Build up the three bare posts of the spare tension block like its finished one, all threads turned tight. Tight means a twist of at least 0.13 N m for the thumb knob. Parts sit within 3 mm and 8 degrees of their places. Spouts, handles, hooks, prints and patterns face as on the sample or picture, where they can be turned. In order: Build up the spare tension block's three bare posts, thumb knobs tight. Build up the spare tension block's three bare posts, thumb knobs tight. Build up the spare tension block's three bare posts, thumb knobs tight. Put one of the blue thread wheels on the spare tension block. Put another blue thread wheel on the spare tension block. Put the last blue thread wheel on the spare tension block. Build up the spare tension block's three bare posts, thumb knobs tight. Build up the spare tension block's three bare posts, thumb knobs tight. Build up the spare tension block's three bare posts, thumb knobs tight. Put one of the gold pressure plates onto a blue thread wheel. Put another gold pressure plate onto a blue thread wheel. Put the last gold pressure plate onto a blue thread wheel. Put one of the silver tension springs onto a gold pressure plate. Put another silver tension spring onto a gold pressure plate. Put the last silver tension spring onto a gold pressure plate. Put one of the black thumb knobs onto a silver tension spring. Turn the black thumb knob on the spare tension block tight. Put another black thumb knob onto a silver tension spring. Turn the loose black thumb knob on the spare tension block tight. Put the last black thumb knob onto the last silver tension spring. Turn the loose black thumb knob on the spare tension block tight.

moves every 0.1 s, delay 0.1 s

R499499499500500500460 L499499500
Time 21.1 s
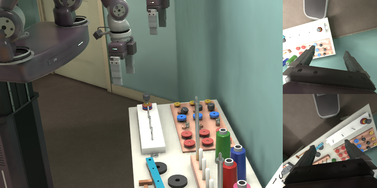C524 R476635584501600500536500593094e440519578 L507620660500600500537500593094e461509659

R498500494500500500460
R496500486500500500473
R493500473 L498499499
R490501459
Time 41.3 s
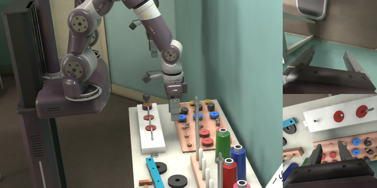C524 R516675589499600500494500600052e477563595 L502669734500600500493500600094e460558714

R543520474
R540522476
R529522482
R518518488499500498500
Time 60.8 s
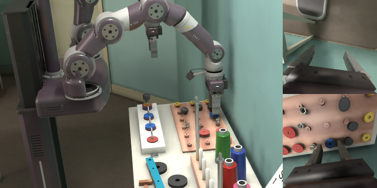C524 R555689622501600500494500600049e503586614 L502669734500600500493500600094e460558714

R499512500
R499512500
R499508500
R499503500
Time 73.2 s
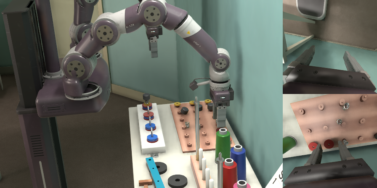C524 R555686592499600500494500600053e502584597 L502669734500600500493500600094e460558714

hold
hold
hold
R499507500
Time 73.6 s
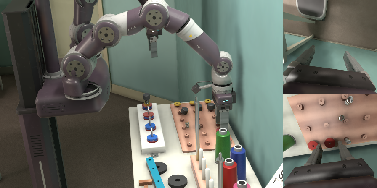C524 R557689591500600500494500600053e504587596 L502669734500600500493500600094e460558714

R499514500
R499514500
R499509500
hold
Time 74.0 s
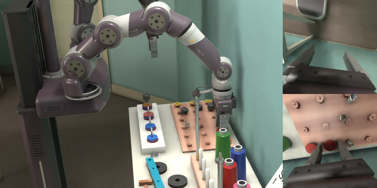C524 R557694591500600500494500600053e505590596 L502669734500600500493500600094e460558714

hold
hold
R499499500500500500484
hold
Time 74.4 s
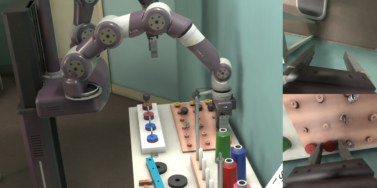C524 R557694591500600500494500600050e505590596 L502669734500600500493500600094e460558714

hold
hold
hold
hold
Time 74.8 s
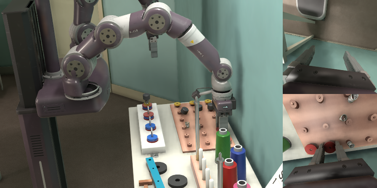C524 R557694591500600500494500600037e505591596 L502669734500600500493500600094e460558714

R496490500
R491481502
R475477505
R459477508
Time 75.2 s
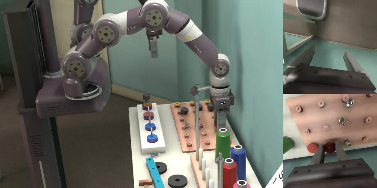C524 R554689591501600500494500600037e503587596 L502669734500600500493500600094e460558714

R450480509
R448483509
R447485509
R447487510
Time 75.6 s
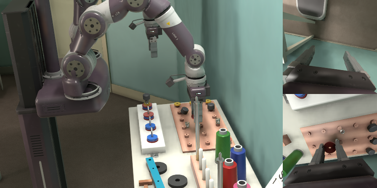C524 R533681594501600500494500600037e490572598 L501669734500600500493500600094e460558714

R446489510
R446491510
R446494510
R448497510
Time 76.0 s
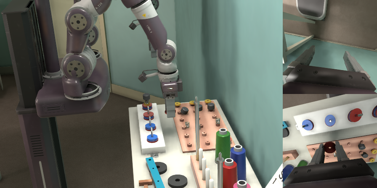C524 R510677598501600500494500600037e475561600 L502669734500600500493500600094e461558714

R459501507
R473504504
R487504502
hold
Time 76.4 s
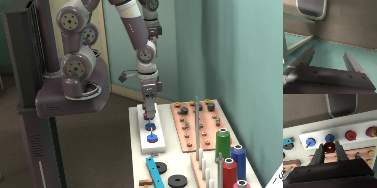C524 R495678600501600500494500600037e465558602 L501669734500600500493500600094e461558714

R499500500
R499499500
R499500500
R499504500
R498509500
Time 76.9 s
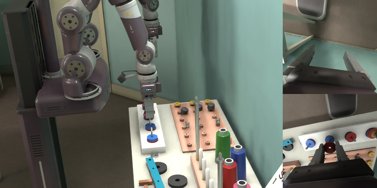C524 R495678600500600500494500600037e465558602 L502669734500600500493500600094e461558714

R499511499
R499510499
R499511500
R499513500e517508499 Le500501500
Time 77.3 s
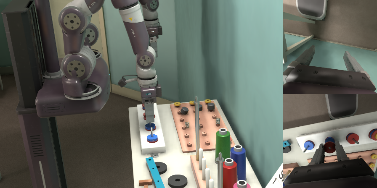C524 R494683600500600500494500600037e469560602 L502669734500600500493500600094e461558714

R499512500
R499509499500500499513
R500504499
R499501500
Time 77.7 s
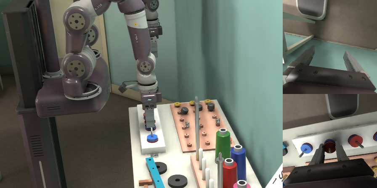C524 R494688600500600500494500600037e475564601 L502669734500600500493500600094e460558714

hold
hold
hold
hold
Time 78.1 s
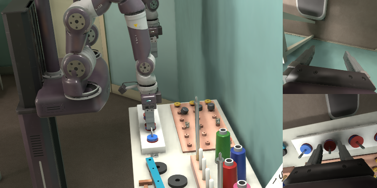C524 R494689600501600500494500600050e476564601 L502669734500600500493500600094e460558714

hold
R500491499
R504484498500500500503
R519484492
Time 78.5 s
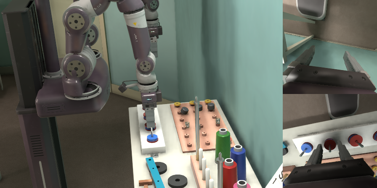C524 R495687600501600500494500600050e474563601 L502669734500600500493500600094e460558714

R535488485
R543493480
R545497479
R545499480
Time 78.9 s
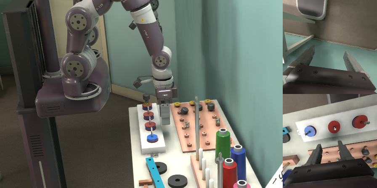C524 R510682594500600500494500600053e476563599 L502669734500600500493500600094e460558714

R545501481
R545502480
R545503480
R545505480
